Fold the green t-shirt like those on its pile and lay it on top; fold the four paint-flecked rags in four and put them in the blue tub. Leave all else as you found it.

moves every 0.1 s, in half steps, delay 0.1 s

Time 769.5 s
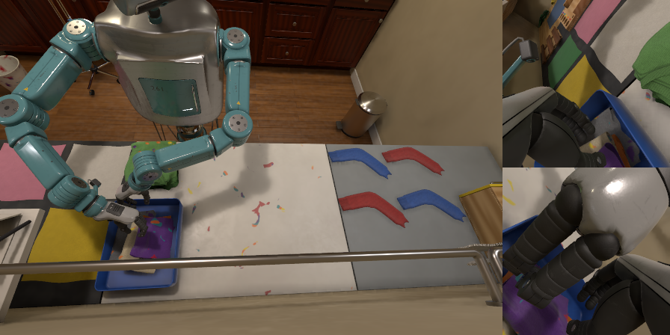C563 R427692287507592461600491497026t515526624i521567625m504567625e352638356 L425692311512597481598491518026t515474624i521433625m504433625e506641357

L500502500
hold
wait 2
R502500500
hold
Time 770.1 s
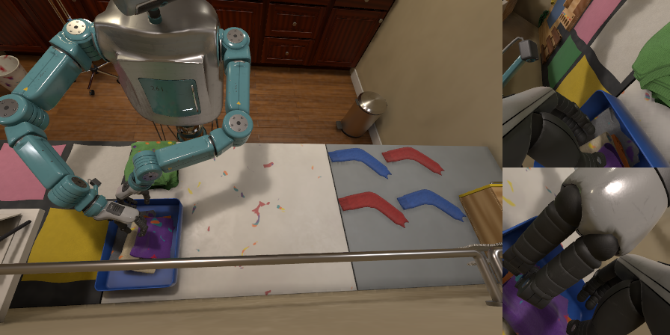C563 R427692287507592461600491497026t515526624i521567625m504567625e352638356 L425692311512597481598491518026t515474624i521433625m504433625e506641357

hold
hold
R496494510500502500500t500494500i500506500m500506500 L520492509502496500500t500507500i500493500m500493500
R493490520502502500500t500488500i500512500m500512500 L541486519504494502500t500512500i500488500m500488500e550490502
R491486524504504500500t500484500i500516500m500517500 L559482524504492502500t500517500i500483500m500483500
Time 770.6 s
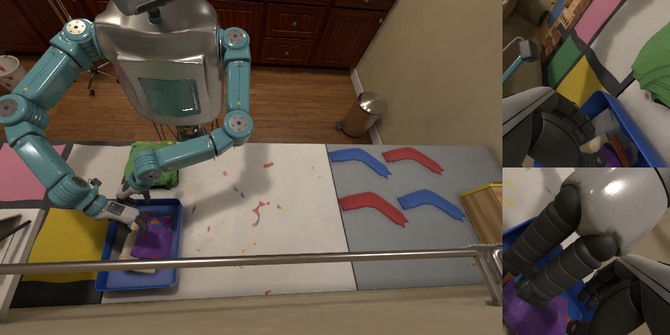C563 R426691288507592461600491496028t515525624i521568625m504568625e351638356 L426692312513598482598491519028t515475624i521431625m504431625e507641357

R489486524504504500500t500482500i500518500m500518500 L563484524506490502500t500518500i500483500m500482500
R487486524504504502500t500482500i500518500m500518500 L565484524506490502500t500519500i500482500m500482500
R487486526504504502500t501484501i500518500m500518500 L569484524506488502500t500517500i500482500m500482500
R489486528504506502500t501484499i500515499m500517500e478478509 L575486524506488502500t500515499i500484499m500484500
